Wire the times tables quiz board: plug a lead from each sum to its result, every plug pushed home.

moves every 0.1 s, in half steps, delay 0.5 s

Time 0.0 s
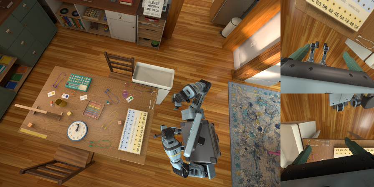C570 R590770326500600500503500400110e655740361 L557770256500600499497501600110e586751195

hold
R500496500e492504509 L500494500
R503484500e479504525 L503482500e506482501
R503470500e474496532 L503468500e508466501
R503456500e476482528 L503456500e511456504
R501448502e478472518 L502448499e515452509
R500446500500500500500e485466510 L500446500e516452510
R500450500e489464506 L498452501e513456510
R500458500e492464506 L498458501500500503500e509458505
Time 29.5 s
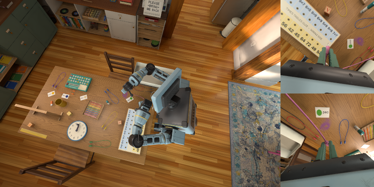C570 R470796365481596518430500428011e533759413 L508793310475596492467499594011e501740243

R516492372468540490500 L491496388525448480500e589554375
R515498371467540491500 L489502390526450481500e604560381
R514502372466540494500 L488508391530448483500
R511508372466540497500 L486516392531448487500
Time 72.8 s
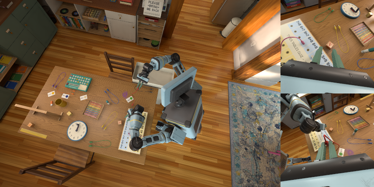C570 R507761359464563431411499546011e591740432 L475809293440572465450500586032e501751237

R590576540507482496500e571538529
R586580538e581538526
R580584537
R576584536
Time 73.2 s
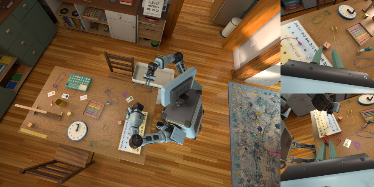C570 R528774368479568429404499528011e604750443 L473807296439570464450500587032e501749241

R569582534
R554568525
R541552518
R522530511
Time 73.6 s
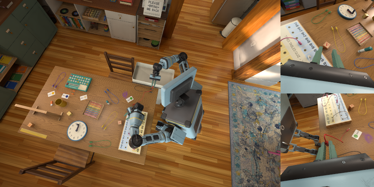C570 R547791377487571430402500518011e620758450 L473807296439571464450500587032e500749241

hold
R500500500
hold
hold
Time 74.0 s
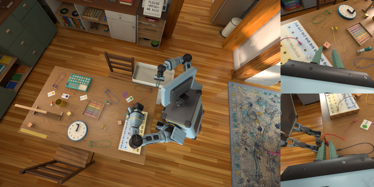C570 R560807383487570430402500518011e637767453 L473807296439571464450500587032e501749241

hold
hold
R487504503 L510496525e499488527
R474508506 L522490552e502470558
R464512509 L532488583500504500500e503468586
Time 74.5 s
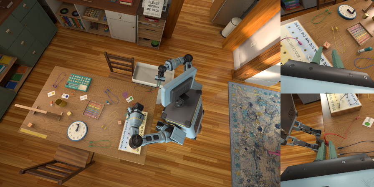C570 R562809384487571430402500518011e640769453 L473807296439571464450500587032e500749241

R456514510e459496500 L539490600500506500500e506476601
R445518512e449496498 L545494611500506500500e516472617
R436520514e442500496 L546502612500506500500e523480619
R432522515 L545520611502506499500e521506610
R432522515 L542544601502506499500e520530606
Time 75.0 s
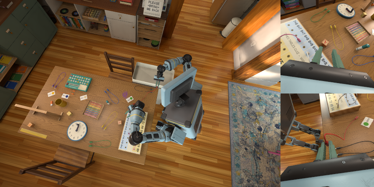C570 R559810385487571430402500518011e638769453 L475806301439571464450500587032e500746247

R435520512 L532574580500506500500
R439518511 L524596561500506500500
R448516512 L516608538500506500500
R455514511 L508606522501506502500
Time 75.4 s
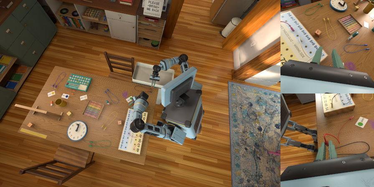C570 R546814388488571430402500518011e627769452 L485806327437570467454500589032e503741271

R465512508 L503588510
R473508505 L503564503
R484504503 L500534500
hold
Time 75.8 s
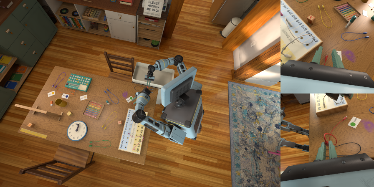C570 R533819390488571430402500518011e615771450 L492823343436571469458501591032e506750291

hold
hold
hold
L495520507502502499500
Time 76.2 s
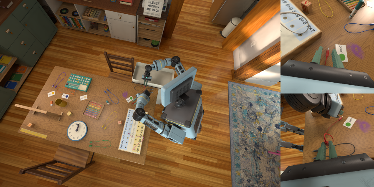C570 R525821392487571430402500518011e608772448 L493840345435570471459500591032e507762297

L492540512502506499500
L492548509
L494542505
L498534501500502500500
L500524500
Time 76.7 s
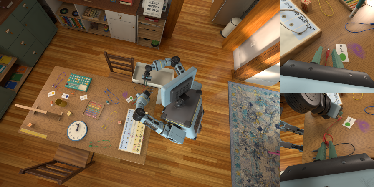C570 R525821392487571430402500518011e607773448 L492840345435570471459500591032e507763297

L500512500
hold
hold
L500502500499500498468
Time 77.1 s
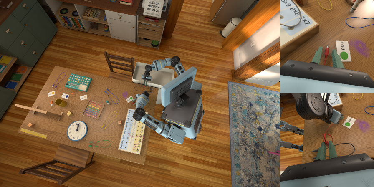C570 R525821392487571430402500518011e607773448 L491849347435571473462500592032e507769299

hold
hold
hold
hold
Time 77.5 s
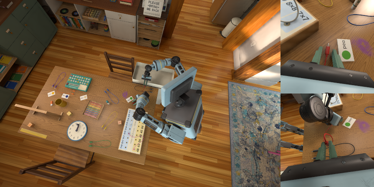C570 R525821392487571430402500518011e607773448 L491852347434571474463500593032e508771300

hold
R500494500 L500488500
R500484500 L500466500
R502474499 L502442499502492499500
